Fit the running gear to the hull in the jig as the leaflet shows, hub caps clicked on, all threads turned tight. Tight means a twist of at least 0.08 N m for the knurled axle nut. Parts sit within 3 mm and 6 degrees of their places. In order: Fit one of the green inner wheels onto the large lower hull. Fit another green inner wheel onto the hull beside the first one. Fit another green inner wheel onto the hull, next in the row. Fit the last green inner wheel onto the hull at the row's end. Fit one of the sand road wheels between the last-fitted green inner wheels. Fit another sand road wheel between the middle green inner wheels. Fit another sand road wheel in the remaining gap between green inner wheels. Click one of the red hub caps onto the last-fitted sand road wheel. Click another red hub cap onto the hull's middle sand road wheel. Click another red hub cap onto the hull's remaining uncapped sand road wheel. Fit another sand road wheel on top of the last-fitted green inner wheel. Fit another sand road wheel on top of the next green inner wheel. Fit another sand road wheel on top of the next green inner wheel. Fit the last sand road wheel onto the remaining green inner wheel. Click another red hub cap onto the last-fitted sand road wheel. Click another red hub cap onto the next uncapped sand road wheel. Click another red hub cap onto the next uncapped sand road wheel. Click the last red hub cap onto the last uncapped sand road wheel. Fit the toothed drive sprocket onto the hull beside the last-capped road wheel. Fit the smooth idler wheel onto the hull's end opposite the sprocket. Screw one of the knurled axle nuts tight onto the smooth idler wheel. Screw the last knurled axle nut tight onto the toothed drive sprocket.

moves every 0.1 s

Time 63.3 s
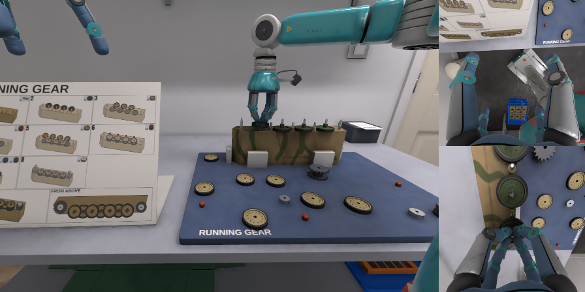C520 R531529381500600499429499429006t500491623i511500623m500510623r491500623e591477340 L451492300500600500574500567126t500573623i573500623m500427623r427500623e414448239 E457521

R501504499
R500504499
R500504499
R500503499
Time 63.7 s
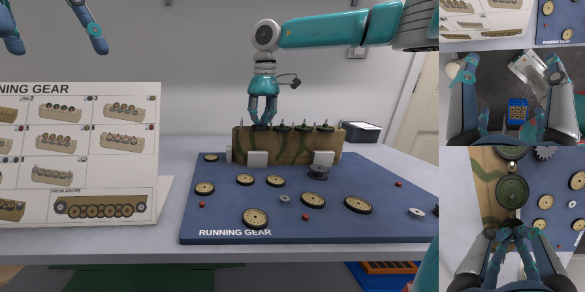C520 R531531381500600499429499429006t500491623i511500623m500510623r491500623e591478340 L451492300500600500574500567126t500573623i573500623m500427623r427500623e414448239 E457521

R500503499i486499492r514499492
R500502499
R500499499
hold
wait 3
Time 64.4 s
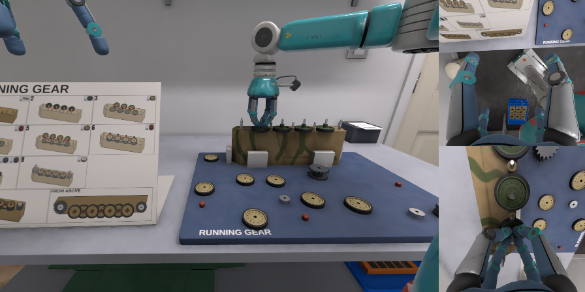C521 R529534379500600499430499428006t500491623i511500623m500510623r491500623e590480339 L451494298500600500573500568126t500573623i573500623m500427623r427500623e415450236 E457521

hold
Ri487499492m501486491r514499492
R501498499t500505498i493500497m500493497r507500497
Rt500499500i501500500m500500501r499500500
Rt500498500i502500500m500501500r499500500
R500497499t500497500i503500500m500503500r498500500
R500493500500499500500t500497499i504500499m500504499r497500499
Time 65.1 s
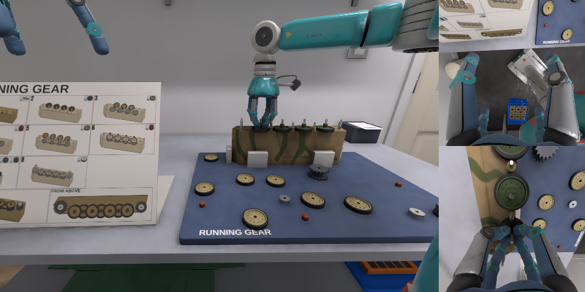C521 R529533379500600499430499428012t500487624i513500623m500512624r488500624e590480339 L451494298500600500573500568126t500573623i573500623m500427623r427500623e415450236 E457521

R500487499t500492499i508500500m500509499r491500499
R500477498500498500500t500485500i516500501m500516500r483500500
R496470495500496500500t500478500i522500500m500522500r477500500
R483476484500495500500t500482500i518500500m500519500r481500500
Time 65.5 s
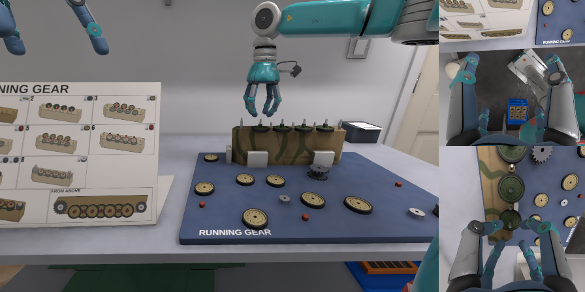C521 R528524377500600499434499425048t500468623i530500623m500530623r471500623e590477339 L451494297500600500573500568126t500573623i573500623m500427623r427500623e415450236 E457521

R471489473500495500500
R467504469500496500500r494500500
R468517469500496500500
R471527472500495500500
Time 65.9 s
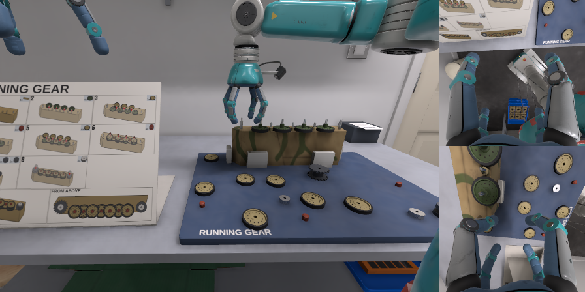C521 R515526366500600500438500421063t500462623i538500623m500538623r463500623e583480342 L451494298500600500573500568126t500573623i573500623m500427623r427500623e415450236 E457521

R474532475500495500500
R475534475500496500500
R474534475500496500500
R475534475500495500500
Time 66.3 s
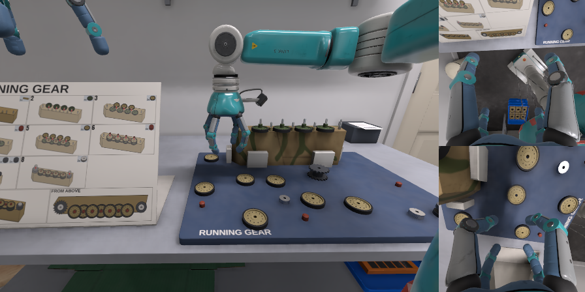C521 R502543353501600500444500417063t500462623i538500623m500538623r462500623e575490344 L451494298500600500573500568126t500573623i573500623m500427623r427500623e415450236 E457521

R475534475500495500500
R477530478500495501500
R481525482500496501500
R487519487500497500500
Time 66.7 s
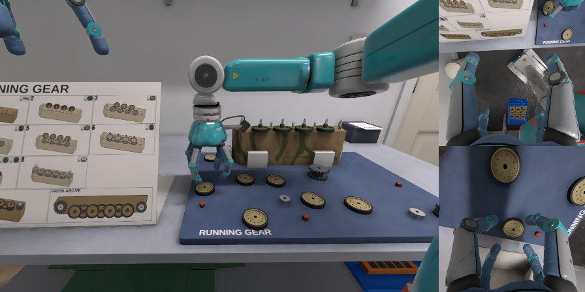C520 R494554347500600499449499414063t500462623i538500623m500538623r462500623e567497344 L451492300500600500574500567126t500573623i573500623m500427623r427500623e414448239 E457521

R493514491500498500500
R497509495
R499505498
R500501500
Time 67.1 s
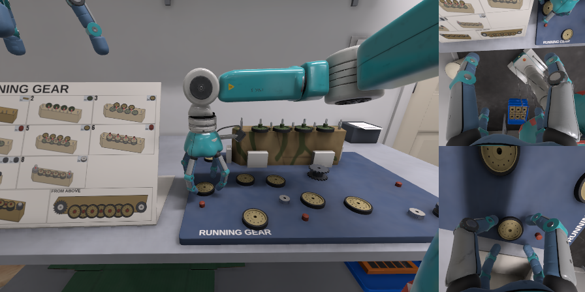C521 R491560343500600499451499413063t500462623i538500623m500538623r462500623e563503342 L451494298500600500573500568126t500573623i573500623m500427623r427500623e415450236 E457521

hold
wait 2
R501499499
R501502499
R500504500
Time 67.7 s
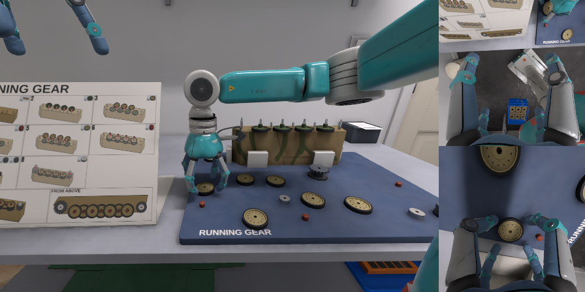C521 R491561343500600499451499413063t500462623i538500623m500538623r462500623e564503342 L451494298500600500573500568126t500573623i573500623m500427623r427500623e415450236 E457521

R500504500501500500500
R500504500
R500504499
R500504500
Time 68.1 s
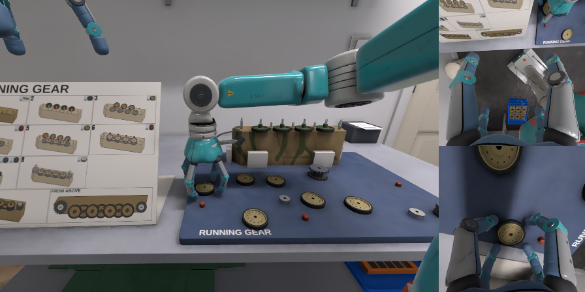C521 R491564343500600500451500413063t500462623i538500623m500538623r462500623e563504342 L451494298500600500573500568126t500573623i573500623m500427623r427500623e415450236 E457521

R500504500
R501503500
R501499499
hold
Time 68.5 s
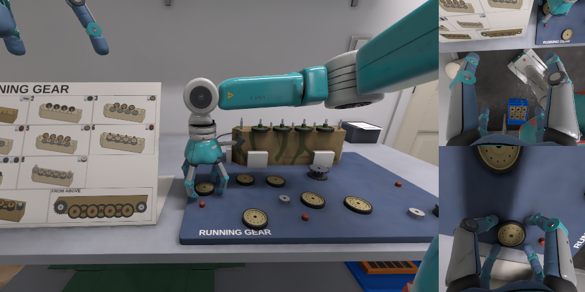C521 R491564344500600500451500413063t500462623i538500623m500538623r462500623e563504342 L451494298500600500573500568126t500573623i573500623m500427623r427500623e415450236 E457521

hold
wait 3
R501498500t500505500i495500500m500495500r505500500
hold
R500498500t500505500i495500500r505500500
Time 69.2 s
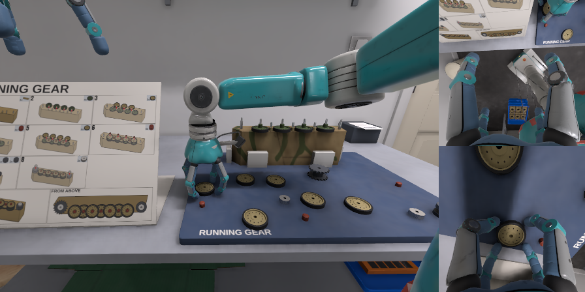C520 R492562346500600500450500413055t500466623i534500623m500535623r466500623e565502343 L451492300500600500574500567126t500573623i573500623m500427623r427500623e414448239 E457521

Rt500505500i495500500m500495500r505500500
Rt500505500i495500500r505500500
Rt500505500i495500500m500496500r505500500
Rt500502500i495500500m500496500r505500500
Rt500503499i496500499m500496499r504500499
Rt500507498i490500497m500490497r510500497
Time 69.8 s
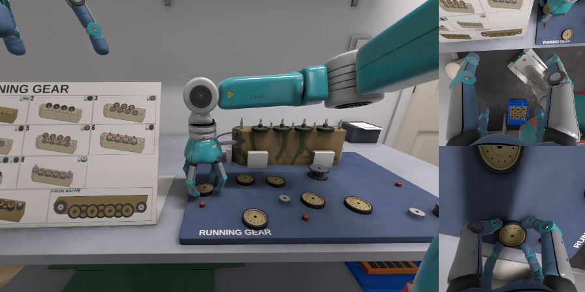C521 R491564344500600500451500413047t500470623i530500623m500531623r470500624e563504342 L451494298500600500573500568126t500573623i573500623m500427623r427500623e415450236 E457521

Rt500511496i485500494m500485495r516500494
Rm500485495
hold
Rt500509497
hold
R501498499
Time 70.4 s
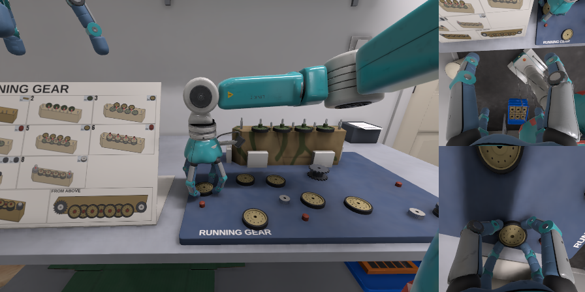C521 R491564344500600500451500413045t500472623i529500623m500530623r471500623e563504342 L451494298500600500573500568126t500573623i573500623m500427623r427500623e415450236 E457521

R501493499
R502487501500501500500
R507479505500502500500
R515473510500504500500
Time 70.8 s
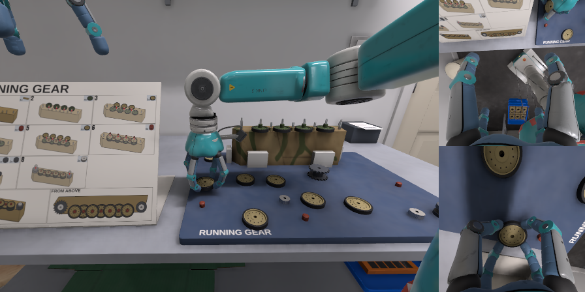C521 R491560344500600500450500413045t500472623i529500623m500530623r471500623e565502343 L451494298500600500573500568126t500573623i573500623m500427623r427500623e415450236 E457521

R523468516500505500500
R529466521499504500500
R532465523499504500500
R532466523500505500500
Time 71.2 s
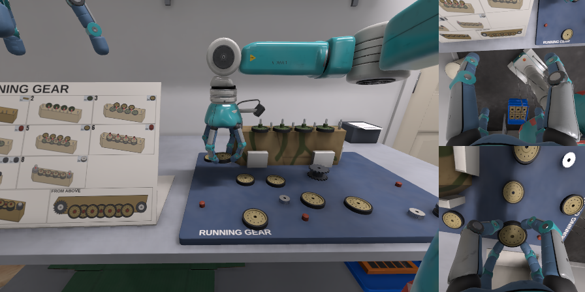C521 R504545353500600500444500417045t500472623i529500622m500530623r471500623e576492343 L451494298500600500573500568126t500573623i573500623m500427623r427500623e415450236 E457521

R531466522500505500500
R532466523500505500500
R532466523500504500500
R533467523500504499500
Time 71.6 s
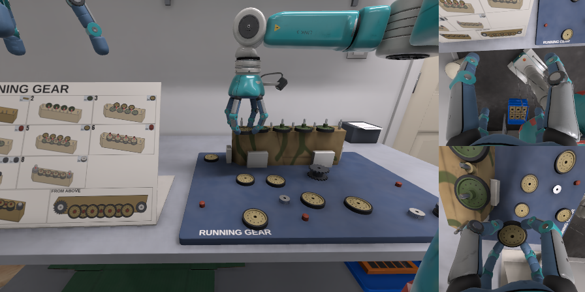C521 R518531364500600500438500421045t500472623i529500622m500530623r471500623e586481341 L451494298500600500573500568126t500573623i573500623m500427623r427500623e415450236 E457521

R536475526500505499500
R537484528500505500500
R534495524500504500500
R528502519500504500500
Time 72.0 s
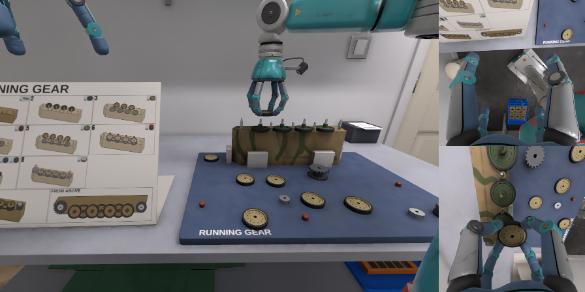C521 R531524374500600499434500425045t500472623i529500622m500530623r471500623e594475337 L451494298500600500573500568126t500573623i573500623m500427623r427500623e415450236 E457521

R518506512500504500500
R510507507
R505507503
R501505500i487501496r515501495
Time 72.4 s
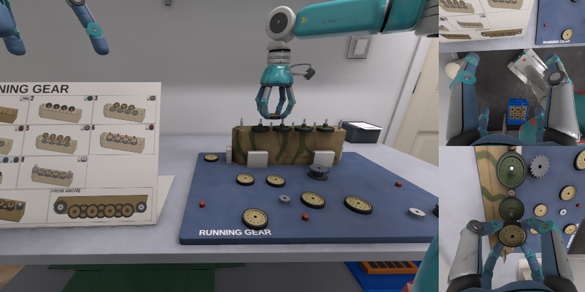C521 R538527379500600499431499428045t500472623i529500622m500530623r471500623e596474336 L451494298500600500573500568126t500573623i573500623m500427623r427500623e415450236 E457521

R500503499
R500502499i487501496r515501495
Ri486501496r515501495
Ri486501496r515501495
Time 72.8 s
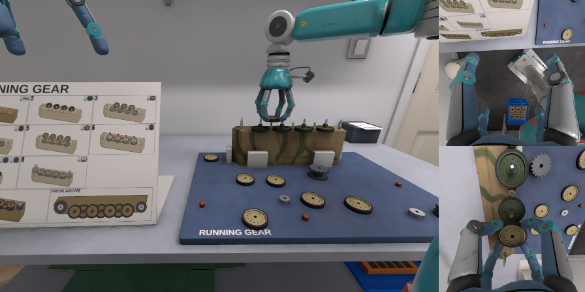C521 R538529379500600499431499428045t500472623i529500623m500530623r471500623e596475336 L451494298500600500573500568126t500573623i573500623m500427623r427500623e415450236 E457521

Ri486501496r515501495
Ri486501495r515501495
Ri486501495r515501495
R501500500i486501495r515501495
R501501500i486502495r515502495
R501502499i486502495r515502495
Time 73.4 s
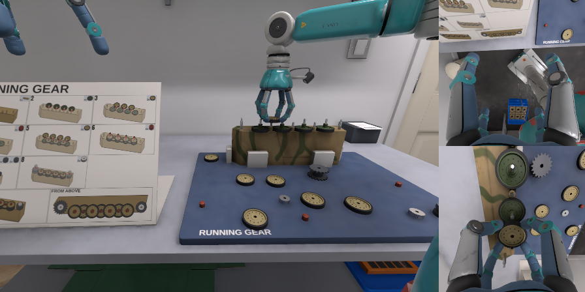C521 R538529379500600499431499428045t500472623i529500623m500530623r471500623e596475336 L451494298500600500573500568126t500573623i573500623m500427623r427500623e415450236 E457521

R500503499i486502495m499485495r515502495
R500503500i486502495m499485495r515502495
R500503500i486502495m499485495r515502495
R501504499i486502495m499485495r515502495
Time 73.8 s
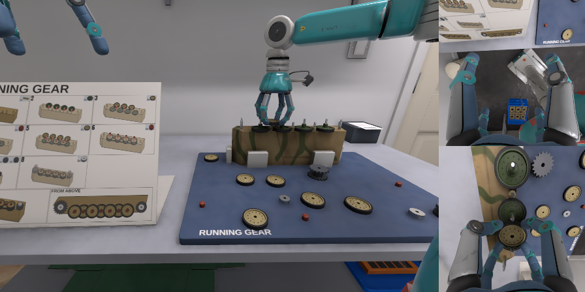C521 R538531379500600499431499428045t500472623i529500623m500530623r471500623e596476336 L451494298500600500573500568126t500573623i573500623m500427623r427500623e415450236 E457521

R501503499i486502495m499485495r515502495
R501503499i486502495m499485495r515502495
R500503499i486502495m499485495r515502495
R500503499i487502495m499485495r515502495
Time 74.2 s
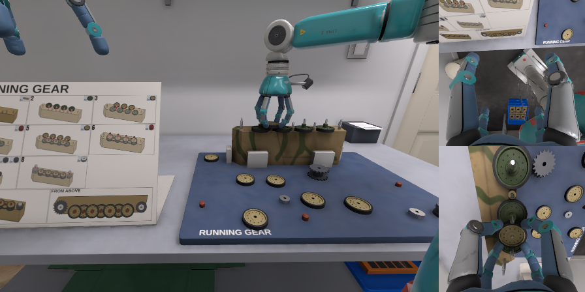C521 R538533379500600499431499428045t500472623i529500623m500530623r471500623e596477336 L451494298500600500573500568126t500573623i573500623m500427623r427500623e415450236 E457521

R501503499i487502495m499485495r515502495
R501502499i486502495m499485495r515502494
Ri487502496m499485495r515502495
Ri487502496m499485495r515502495
Ri487502496m499485495r515502495
R501499499i487502496m499485495r515502495
Ri487502496m499485495r515502495
Ri487502496m499485495r515502495
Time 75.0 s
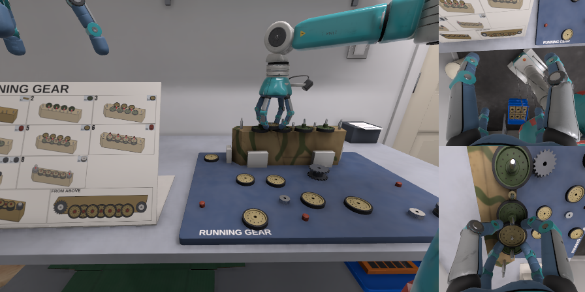C521 R538534379500600499431499428046t500471623i529500623m500531623r470500623e596477336 L451494297500600500573500568126t500573623i573500623m500427623r427500623e415450236 E457521

Ri486502496m499485495r515502495
Ri486502495m499485495r515502495
Ri486502495m499485495r515502495
Rt500505498i492501497m499491497r509501497
R500498499t500501500i499500500m500498500r502500500
Rt500499500i501500500m500501500r499500500
Rt500498500i502500500m500502500r498500500
R501496499t500497500i503500500m500503500r497500500
R501491500t500493500i506500500m500506500r494500500
R499484498500498500500t500493500i507500500r494500500
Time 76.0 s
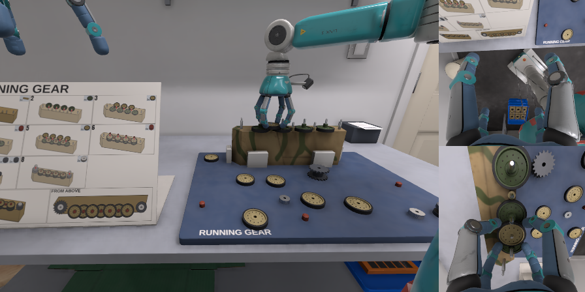C520 R540530380500600499430499429054t500467623i533500623m500534623r466500623e597474337 L451492300500600500574500567126t500573623i573500623m500427623r427500623e414448239 E457521

R497475492500494500500
R494474482500491500500
R489487466500491500500
R485504455500491500500
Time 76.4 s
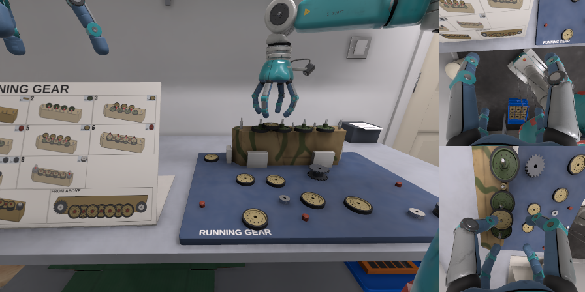C521 R535524371500600499439500421062t500462623i538500623m500537623r462500623e598472335 L451494297500600500573500568126t500573623i573500623m500427623r427500623e415450236 E457521

R485517453500491500500
R485524455500491500500
R485528456499491501500
R485529457499491501500
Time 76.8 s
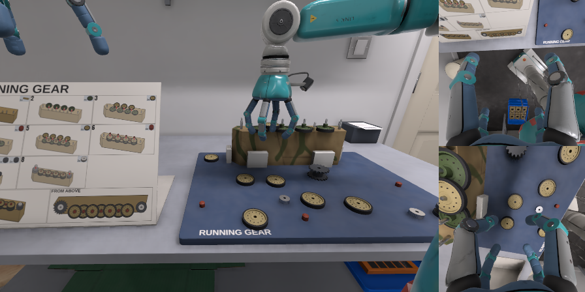C521 R528534351500600500451500413062t500462623i538500623m500538623r462500623e598475335 L451494298500600500573500568126t500573623i573500623m500427623r427500623e415450236 E457521

R486530458500491500500
R486530458500491500500
R486530458500491500500
R487528459500491500500
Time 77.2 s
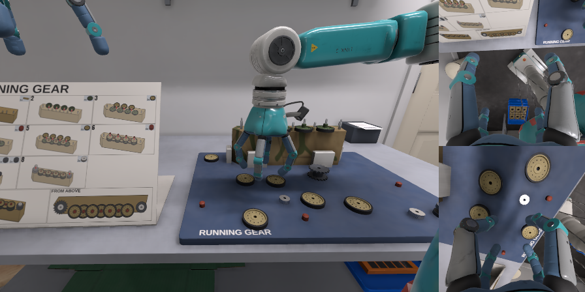C521 R522548333500600500463500407062t500462623i538500623m500538623r462500623e594486337 L451494298500600500573500568126t500573623i573500623m500427623r427500623e415450236 E457521

R488525463500490500500
R490521471500491500500
R494516480500494500500
R497511488
